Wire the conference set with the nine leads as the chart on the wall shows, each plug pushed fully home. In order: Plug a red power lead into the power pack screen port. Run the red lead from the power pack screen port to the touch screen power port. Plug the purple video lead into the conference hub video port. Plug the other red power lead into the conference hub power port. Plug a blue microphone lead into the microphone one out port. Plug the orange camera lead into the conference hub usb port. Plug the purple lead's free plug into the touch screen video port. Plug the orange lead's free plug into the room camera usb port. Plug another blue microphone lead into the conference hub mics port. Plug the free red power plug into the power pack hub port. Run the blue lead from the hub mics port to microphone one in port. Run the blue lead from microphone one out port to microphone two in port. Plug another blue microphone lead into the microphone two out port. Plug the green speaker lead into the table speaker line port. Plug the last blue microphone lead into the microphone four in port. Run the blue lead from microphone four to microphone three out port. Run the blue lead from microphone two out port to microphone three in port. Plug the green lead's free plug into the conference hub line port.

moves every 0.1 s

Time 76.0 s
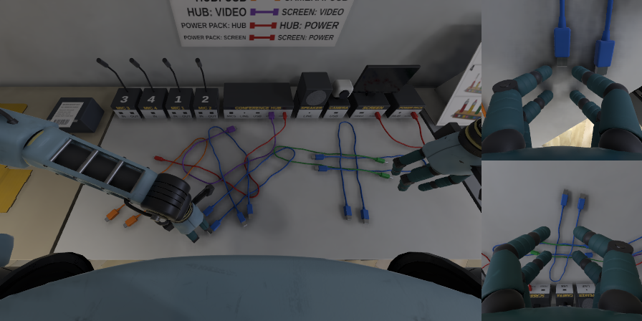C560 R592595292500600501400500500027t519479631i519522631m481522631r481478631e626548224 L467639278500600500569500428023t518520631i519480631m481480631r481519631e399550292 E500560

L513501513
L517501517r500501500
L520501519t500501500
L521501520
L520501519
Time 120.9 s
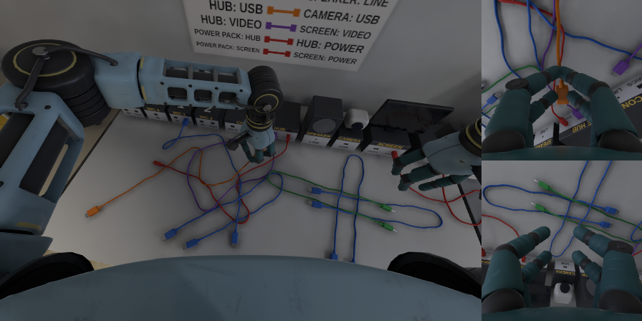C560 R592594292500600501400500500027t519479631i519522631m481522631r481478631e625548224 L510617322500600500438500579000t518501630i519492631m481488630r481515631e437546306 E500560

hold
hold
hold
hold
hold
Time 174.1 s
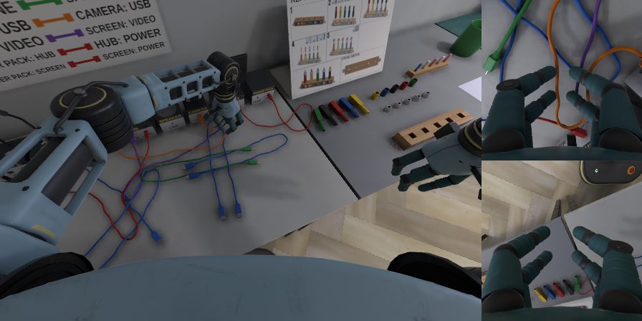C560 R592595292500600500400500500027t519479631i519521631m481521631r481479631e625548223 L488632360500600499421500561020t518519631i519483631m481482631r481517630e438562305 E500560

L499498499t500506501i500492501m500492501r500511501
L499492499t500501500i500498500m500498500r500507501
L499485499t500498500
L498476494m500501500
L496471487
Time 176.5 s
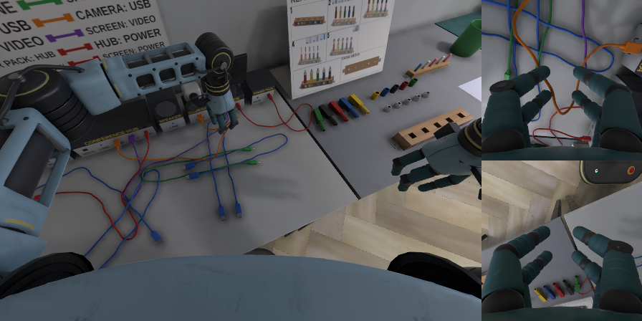C560 R592595292499600500400499500027t519479631i519521631m481521631r481479631e625548223 L485616349500600500456500590027t518521631i519478631m481478631r481522631e424554304 E500560

L490494483500551500500e484494496
L489496482499551500500e483494495
L489498481499551500500
L489499481499552500500
L489500481500552500500
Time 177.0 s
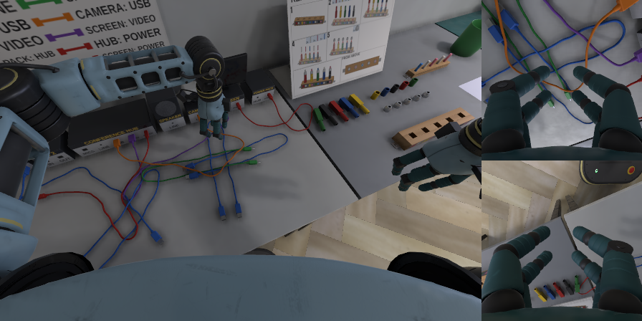C560 R592595292499600500400499500027t519479631i519521631m481521631r481479631e625549224 L481614341500600500531500595027t518521631i519478631m481478631r481522631e416552302 E500560

L489500481500552500500
L489500481500551500500
L489499481499551500500
L489499482499551500500
L489500481499552500500
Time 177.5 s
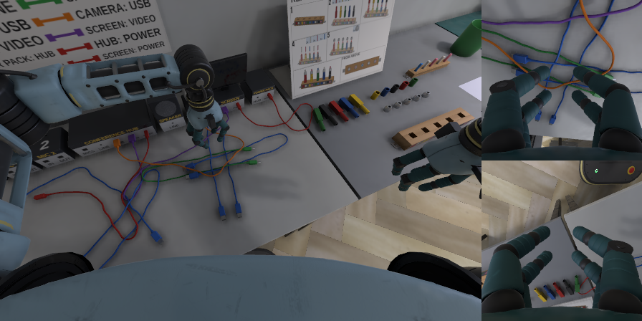C560 R592595292499600500400499500027t519479631i519521631m481521631r481479631e626549224 L476614334500600500589500547027t518521631i519478631m481478631r481522631e409552299 E500560

L489501481500552500500
L489503481500552500500
L490505482500551500500
L490507483500551500500e489499493
L490508483500551500500e489498493
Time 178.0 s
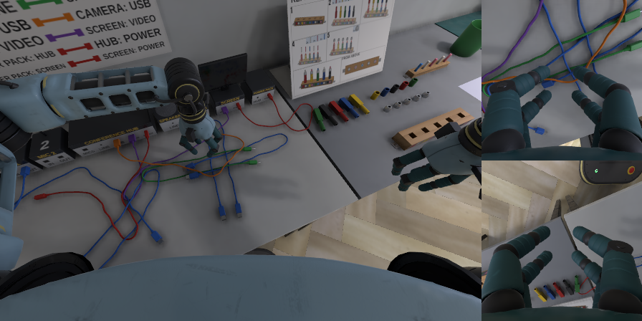C560 R592595292499600500400499500027t519479631i519521631m481521631r481479631e626549224 L472616326500600500596500471027t518521631i519478631m481478631r481522631e403552295 E500560

L491510484500552500500
L491511484499552500500
L491512485499551500500
L491513485499548500500
L492513486500543500500
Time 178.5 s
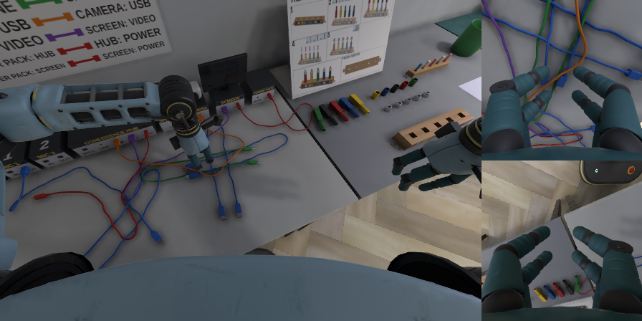C560 R592594292499600500400499500027t519479631i519521631m481521631r481479631e626549224 L469621320500600500550500413027t518521631i519478631m481478631r481522631e399552292 E500560

L493513487500529500500
L494511489
L495509491
L496507493
hold
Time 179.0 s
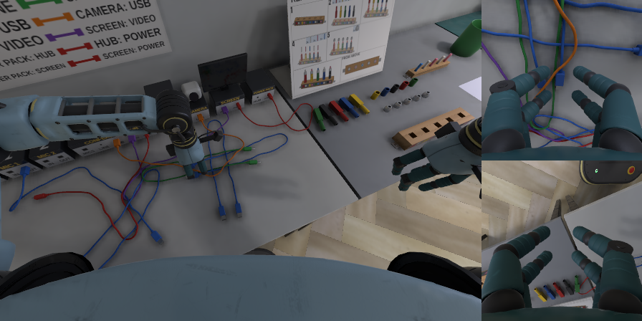C560 R592594292500600500400500500027t519479631i519521631m481521631r481479631e626549224 L467626316500600500533500406027t518521631i519478631m481478631r481522631e397554290 E500560

hold
hold
L498500500500493500500t500497500i500504500m500504500r500496500
L496500500501486500500t500493498i500510497m500510497r500489497
L493500501501475500500t500497500i500503500m500503500r500497500
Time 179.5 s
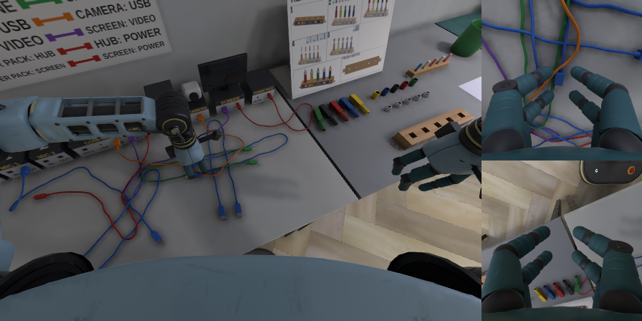C560 R592594292500600500400500500027t519479631i519521631m481521631r481479631e626549224 L466626316500600500542500409017t518517630i519484630m481484630r481516630e396555290 E500560

L491500502500467500500t500493498i500510497m500511496r500489496
L489500503500459500500t500501501i500498501m500498501r500503501e494498495
L488500504500454500500
L488499504500451500500i500495502r500505502
L487500504500450500500
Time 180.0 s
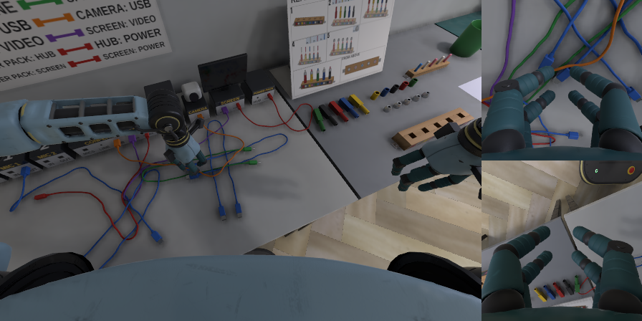C560 R592595292500600500400500500027t519479631i519521631m481521631r481479631e626549224 L461626318500600500588500453018t518517631i519483631m481483631r481517631e394555287 E500560

L487499504500450500500t500501500
L487500504500450500500
L488500504500449500500
L488500503500449501500
L488499504500450501500
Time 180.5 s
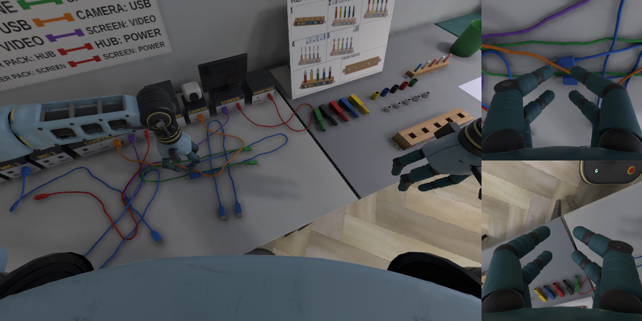C560 R592595292500600500400500500027t519479631i519521631m481521631r481479631e626549224 L456626320500600500596500526020t518518631i519482631m481482631r481518631e391556284 E500560

L488500504500450500500e495498495
L488500504500450500500e494499494
L487500504500450500500e494498494
L487500503500450500500e495500494
L488500503500453501500e495502494
